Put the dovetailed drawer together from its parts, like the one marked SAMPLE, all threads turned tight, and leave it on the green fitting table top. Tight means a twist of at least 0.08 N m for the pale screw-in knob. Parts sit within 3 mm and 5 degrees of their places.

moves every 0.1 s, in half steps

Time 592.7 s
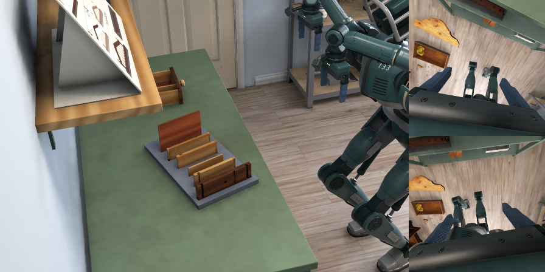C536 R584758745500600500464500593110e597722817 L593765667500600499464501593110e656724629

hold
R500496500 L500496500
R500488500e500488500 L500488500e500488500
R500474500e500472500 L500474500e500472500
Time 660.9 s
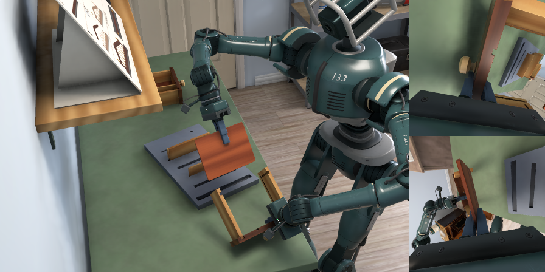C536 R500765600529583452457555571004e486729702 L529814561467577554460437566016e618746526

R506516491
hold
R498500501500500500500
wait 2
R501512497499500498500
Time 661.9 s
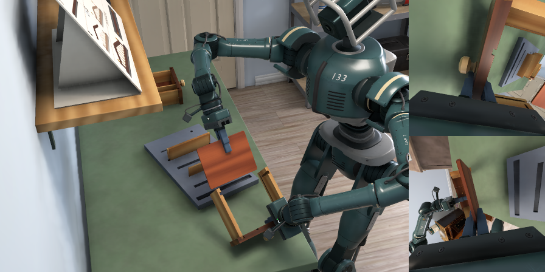C536 R501772598529582451457557570004e486732700 L529814561467577554460437566016e618746526

R505510492
R503506493
R506504494
R506500494
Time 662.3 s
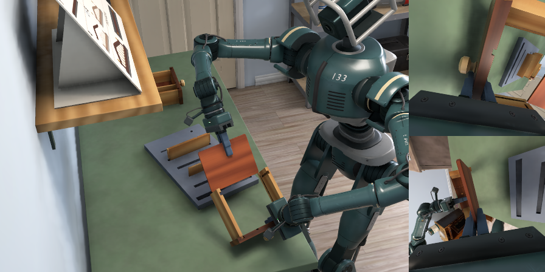C536 R502774597529582451457557570004e485733699 L529815561467577554460437566016e618746526

R504496495
R502496496496500498500
R500498500492500495500
R498502504486500492500
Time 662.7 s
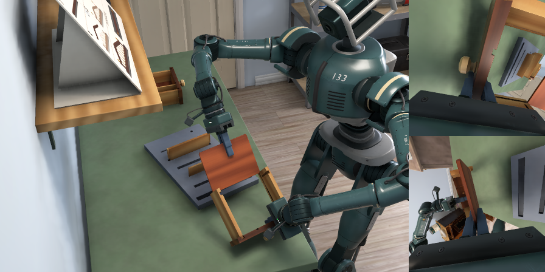C536 R503773596530581450457559569004e485733699 L529814561467577554460436566016e618746526

R495506508481500488500
R494512509478500487500
R494516509478500487500
R495520510478500487500
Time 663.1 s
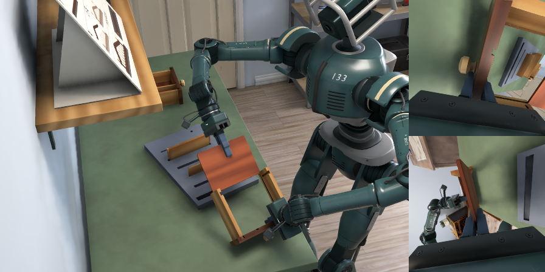C536 R502776597537570439463571560004e486741706 L529814561466577554460436566016e618746526

R495520510481500488500
R497514507489500493500
hold
R500500500
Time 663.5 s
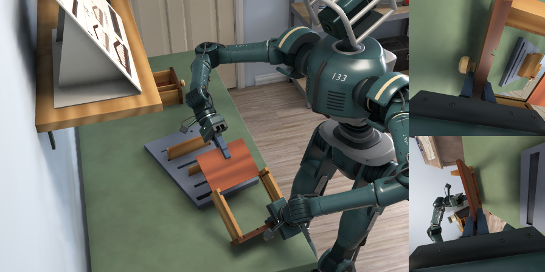C536 R501779599541562433467578553004e486746711 L529814561467577554460437566016e618746526

R500500500
R502502499
R507512489
R516524476
R520536464e496508467
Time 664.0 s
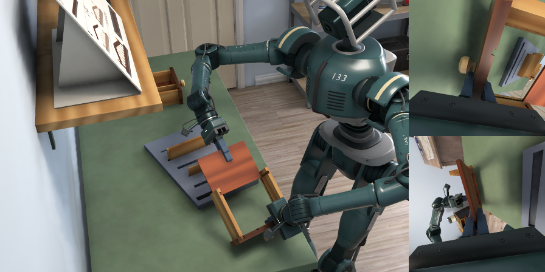C536 R502781596541562433467578553004e486747708 L529815561467577554460437566016e618746526

R526542458
R529544455
R530544454
R529544452
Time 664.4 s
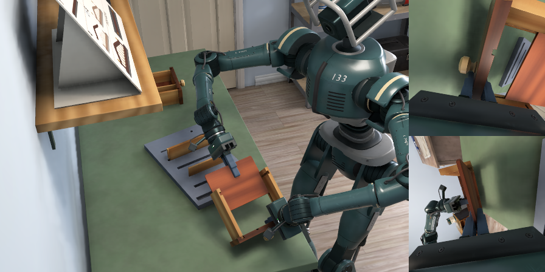C536 R508790587541562433467578553004e486750699 L529815561467578554460437566016e618747526

R527544453
R527542456
R524538462
R518528472
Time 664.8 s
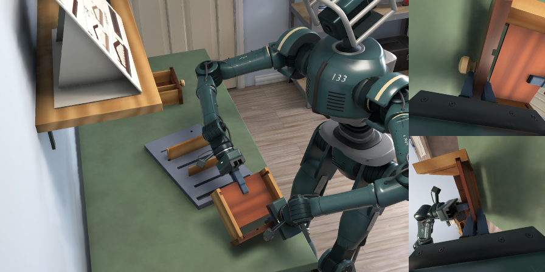C536 R514798577541562433467578553004e487755689 L529815561467577554460437566016e618747526

R511518484
R507512489
R507510489
R505506492
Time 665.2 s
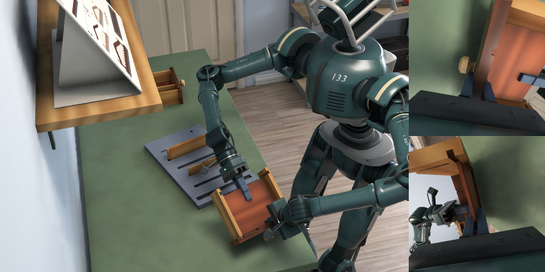C536 R516802574541562433467578553004e488757686 L529815561467577554460437566016e618747526

hold
hold
R500502500500500500526
R501500502
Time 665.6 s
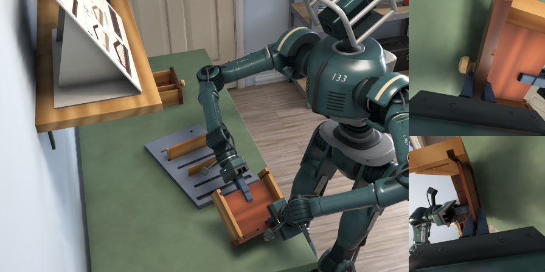C536 R516802574541562433467578553009e488757685 L529815561467577554460437566016e618747526

R499498503
R496494505
R489482516e494482518
R480468533
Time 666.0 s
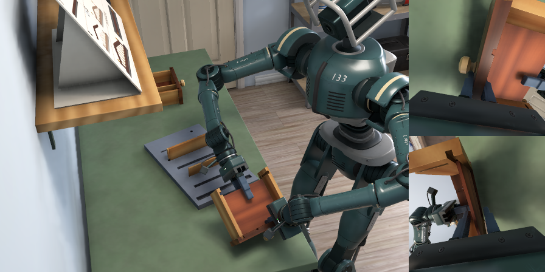C536 R515800575541562433467578553030e488756687 L529814561467577554460437566016e618747526

R471454548
R464450560505506497500
R457452568521524485500
R454464575538544470500 L500498500498500501500
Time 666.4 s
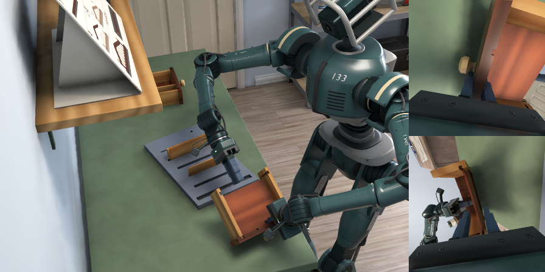C536 R508791587539565434475576560030e486749699 L529815561467577554460437566016e618746526

R451472581551562460500 L499500503489504497500
R447478586557574456500e502432550 L500504504479508492500e493490500
R448482588560580456500 L499504505472512489500e460466503
R448486588558584457500 L498506504471512487500
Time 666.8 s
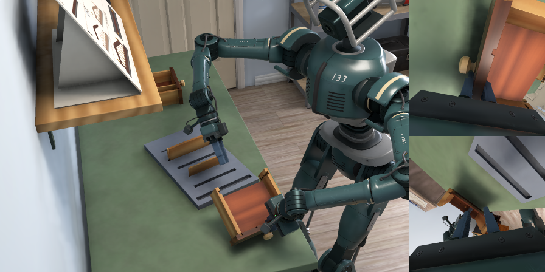C536 R498787603531576443523552582030e486735710 L529816561472584547460446574016e614743526

R448488588556588461500 L497504502471512487500
R448494588552592466500 L500506504471512487500
R448496588551594472500 L499504503469512488500
R446498589548598475500e514464531 L498502501469512488500
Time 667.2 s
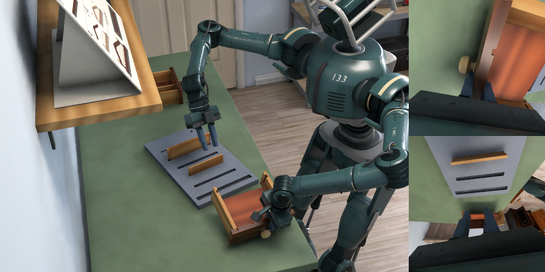C536 R486784623520590462585504553030e489728718 L529817562486595526463470588016e604736529

R446502589544600480500e514466527 L498504501471512487500
R446504589541602487500e515472528 L498502501471512487500
R446510589539604490500e514480527 L498504501472512489500
R446512589536604494500 L498502501478510490500
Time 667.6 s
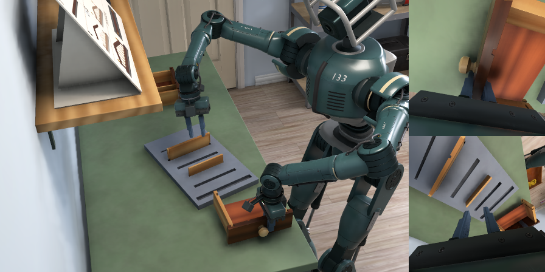C536 R476785640510597477599487491030e492722725 L529818562495600508469491595016e594731533

R448514588533604501500 L498506501487506494500
R452520583531600505500 L498508501
R462536565522580505500
R475552543516554504500e496520500
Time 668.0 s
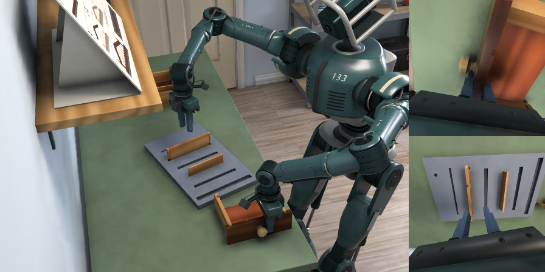C536 R465790658500600497563498422030e494721728 L528819562499600500472500596016e590731535

R487558524508528502500e492524495
R495550508503510501500e493524497
R500530500e496512498
R502512499
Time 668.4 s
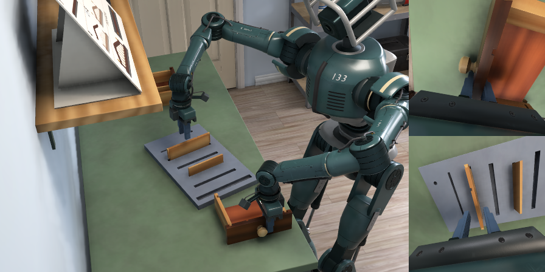C536 R463800661499600501552501415030e492726728 L528819562499600500472500596016e590731535

hold
hold
R500522500
R500544500
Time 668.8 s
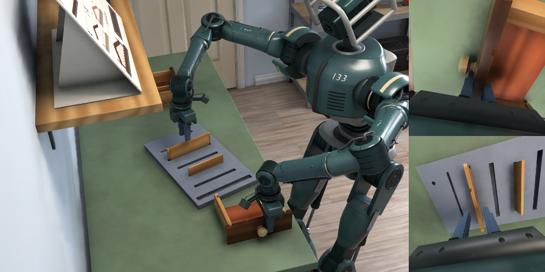C536 R463803661499600501552501415030e492726728 L528819562499600500472500596016e590731535

R499562503 L500500500
R499564503
R499558503
R500542500e495530496
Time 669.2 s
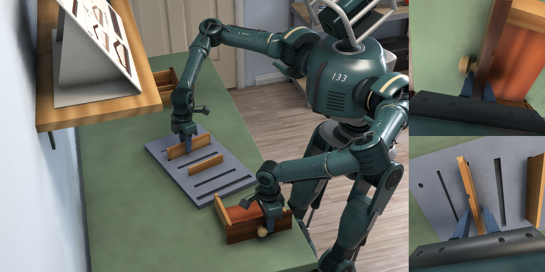C536 R463814662499600501552501415030e491731726 L528819562499600500472500596016e590731535

R500522500
hold
hold
hold
R500500500500500500470
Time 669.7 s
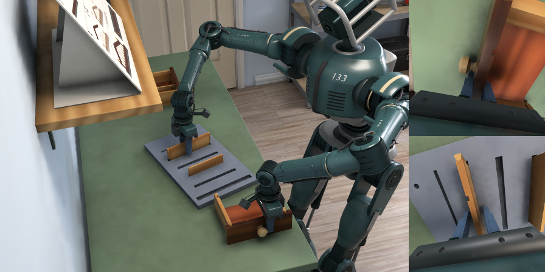C536 R463817662499600501552501415030e490733726 L528819562499600500472500596016e590731535

hold
hold
hold
hold
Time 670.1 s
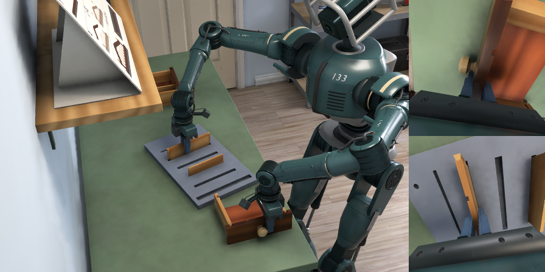C536 R463817662499600501552501415008e490733726 L528819562499600500472500596016e590731535

hold
R500486500
R500460500
R499434498
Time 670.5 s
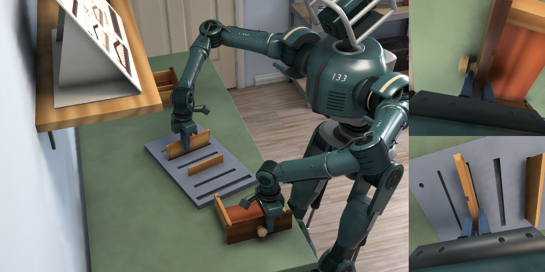C536 R463812662499600501552501415008e491732727 L528819562499600500472500596016e590731535

R502420496500498500500
R511418487500484500500
R523426469500462500500
R538444451500440500500e494470471
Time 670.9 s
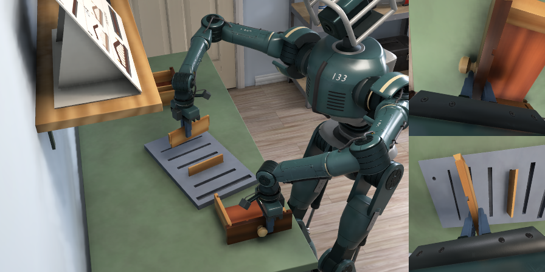C536 R466796657498600500567501425008e492728728 L528819562499600500472500596016e590731535

R549468435503422501500
R556486426503412501500
R557494425501408502500
R557494425500408500500
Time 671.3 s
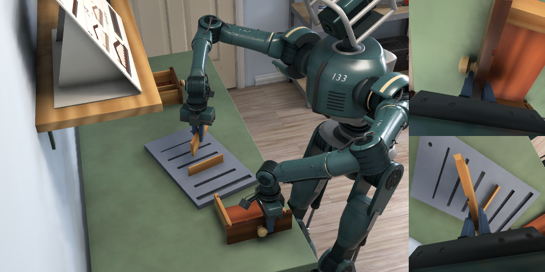C536 R478793643497600501598503480008e489724717 L528819562499600500472500596016e590731535

R557494425501408502500
R556496426503410501500e492486430
R557496425503408501500
R557496425503408501500
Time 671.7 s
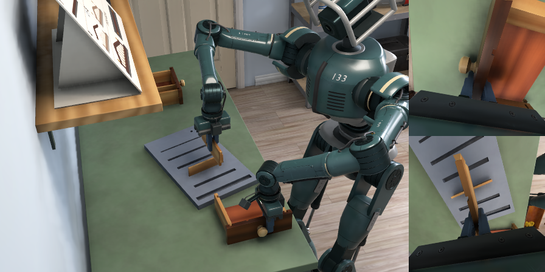C536 R490792627496600500589504545008e487722703 L528819562499600500472500596016e590731535

R557498425503408501500
R556498426501408502500
R557496425502408503500
R556498426504410502500e514498419
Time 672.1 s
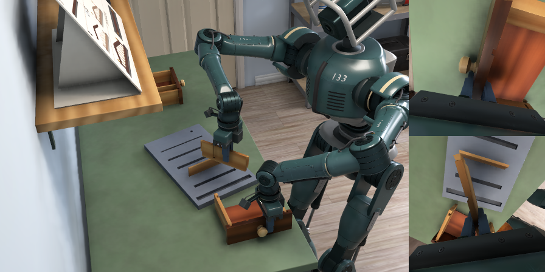C536 R500791614494600499550504586008e488722687 L528819562499600500472500596016e590731535

R557500425504408502500
R557504428504410502500
R554508432504414502500
R540518447504434502500
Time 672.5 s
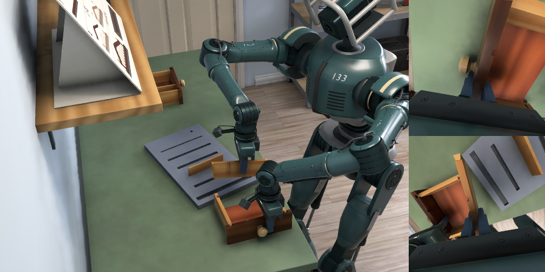C536 R514793597493600498482500598008e492724670 L528819562499600500472500596016e590731535

R522534470501462502500
R505534490500486500500
R502518499
hold
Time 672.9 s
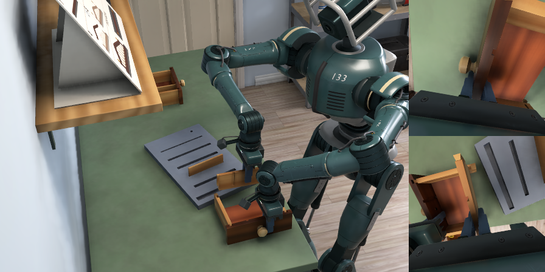C536 R516798595493600498471500596008e494727665 L528819562499600500472500596016e590731535

hold
hold
R497512502
R496522505
R498526504
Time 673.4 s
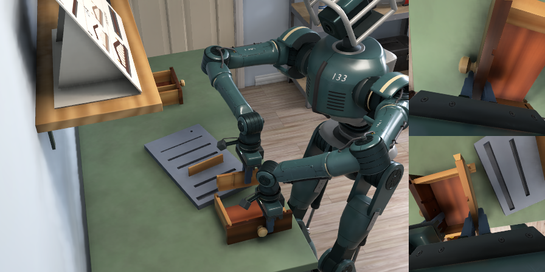C536 R515800595493600498471500596008e493728665 L528819562499600500472500596016e590731535

R499520503
R500516500
R500512500
R504508500
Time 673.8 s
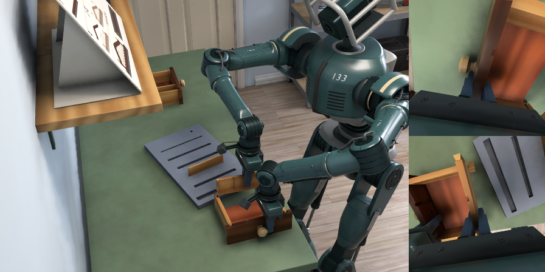C536 R515803595493600498471500596008e493730665 L528819562499600500472500596016e590731535

R508506502
R505510501
R501514502501500497500
R497514499501500495500
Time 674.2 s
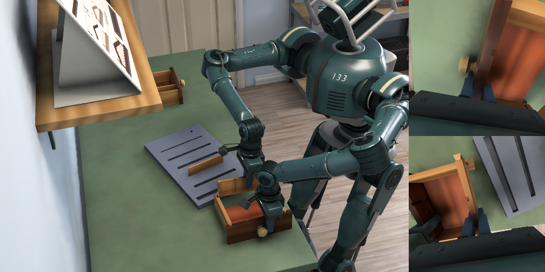C536 R516805595493600498471500596008e493731665 L528819562499600500472500596016e590731535

R497512499502500492500
R495512499502500492500
R496516500501500495500
R498516501501500497500
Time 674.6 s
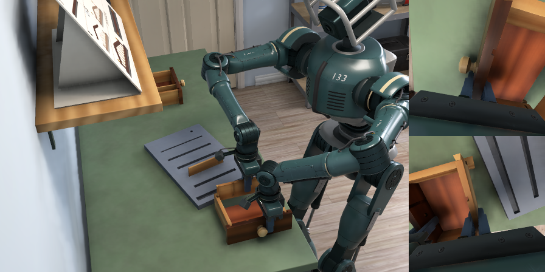C536 R515809595499600500471500596008e493734665 L528819562499600500472500596016e590731535

R500512500
hold
hold
hold
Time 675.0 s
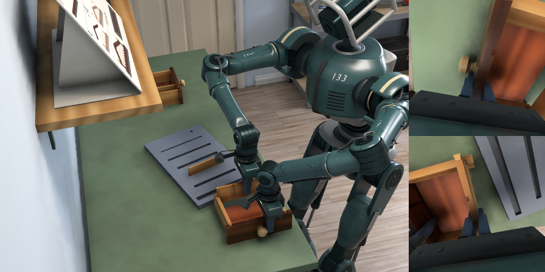C536 R515810595499600500471500596008e493735665 L528819562499600500472500596016e590731535

R500516500
R502530499502500499500
R503536501
R502532499
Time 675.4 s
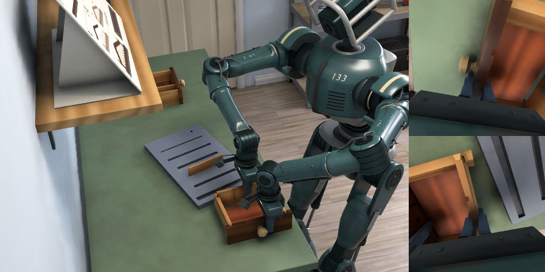C536 R515815595500600500471499596008e493738664 L528819562499600500472500596016e590731535

R500528500e501510497
R500520500e502504496
R500510500
hold
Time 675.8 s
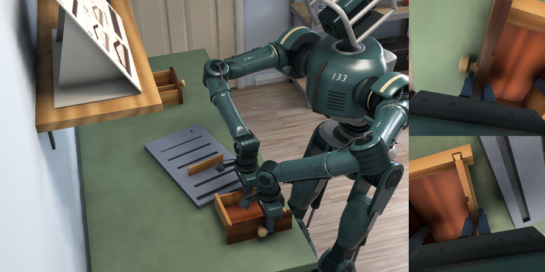C536 R515819595500600500471500596008e494739663 L528819562499600500472500596016e590731535

hold
R500504500500500500520 L500502500500500500520
R500502500
R500498500
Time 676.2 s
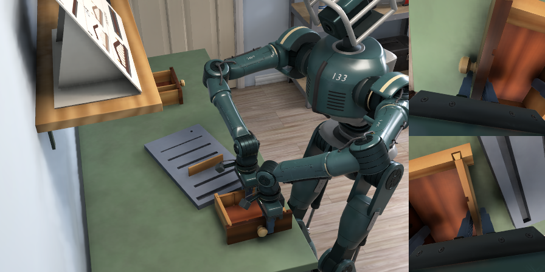C536 R515819595500600500471500596018e494740663 L528820562499600500472500596021e590731535

R500492500 L500498500
R500474500 L500478500
R500454500 L500454500
R500434500 L500438500
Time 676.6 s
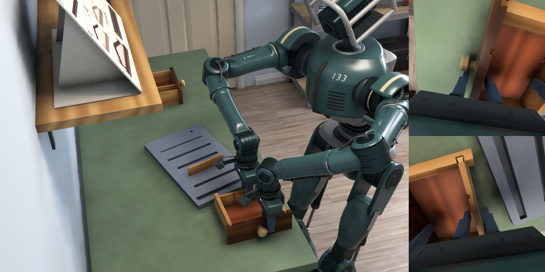C536 R515816595500600500471500596028e493737664 L528817562499600500472500596036e591729535

R496424505 L501434497
R479430527500496500500 L504436491
R457446552500490500500 L511442479
R439464572499486498500 L521458461
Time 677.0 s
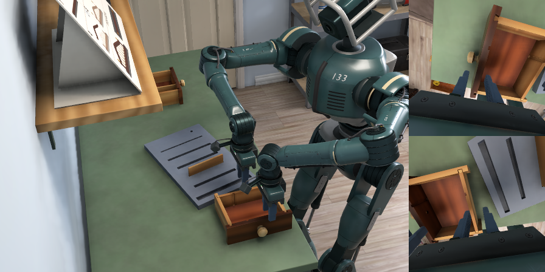C536 R512802599500600500469500595028e490730672 L529803561499600500472500596036e596723534

R431476582500486500500 L531474446
R426484587500486500500 L536486436
R426490590502484499500e488492596 L535490434
R426494590502484499500 L531494444
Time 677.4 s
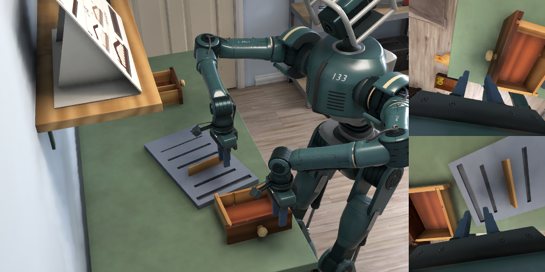C536 R496797618500600499458501591028e486728692 L536798548499600500472500596036e607723530

R426498587500484500500 L524496455
R434510580500486500500 L514498473e515496498
R446524566500488500500
R467536541
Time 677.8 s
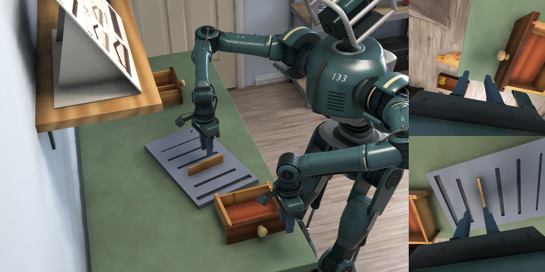C536 R482798635500600499449501586028e487730709 L540797542499600500472500596036e611722529

R485540518
R497526502
R499510498501500502500
hold
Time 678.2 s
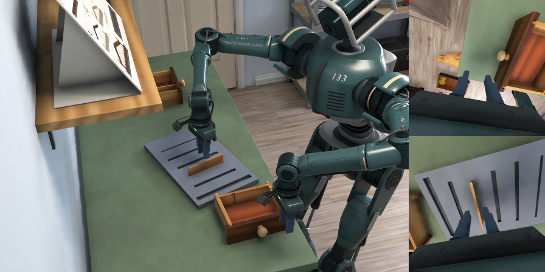C536 R480804637500600499448501585028e486733711 L539797542499600500472500596036e611722529

hold
R500518500502500499500
R500538500
R498552501
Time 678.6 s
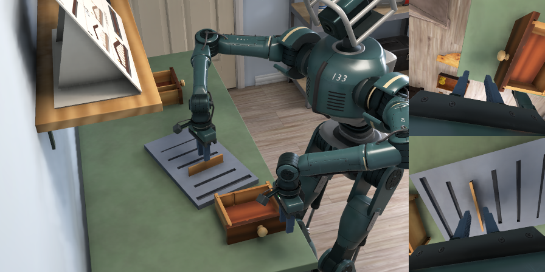C536 R480807637500600500448500585028e486734710 L540797542499600500472500596036e611722529

R498552501e498518492
R500546500e498510489
R500534500e499512494
R500518500e500506496
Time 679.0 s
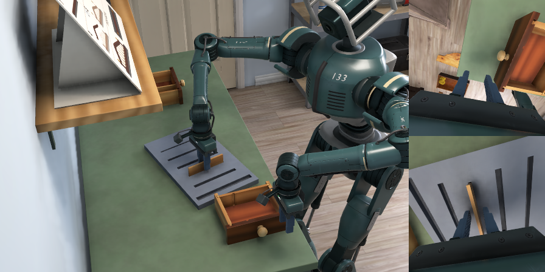C536 R480817637500600500448500585028e486737708 L539797542499600500472500596036e611722529

Re500500500
hold
hold
R500502500500500500472
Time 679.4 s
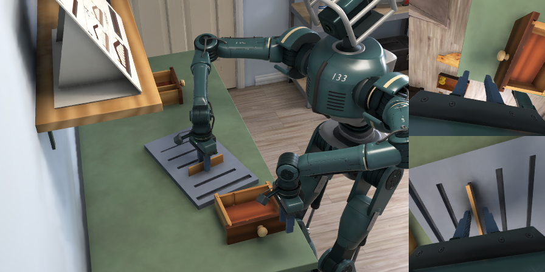C536 R480817637500600500448500585028e486737708 L539797542499600500472500596036e611722529

hold
R500500500
hold
hold
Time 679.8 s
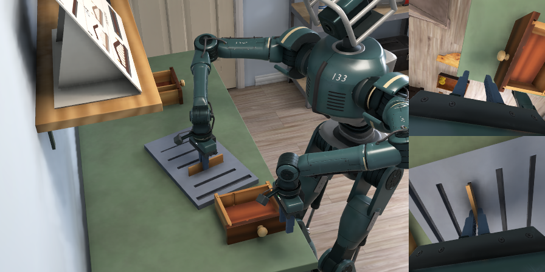C536 R480818637500600500448500585006e486737708 L539797542499600500472500596036e611722529

hold
R500496500
R500472500
R500446500
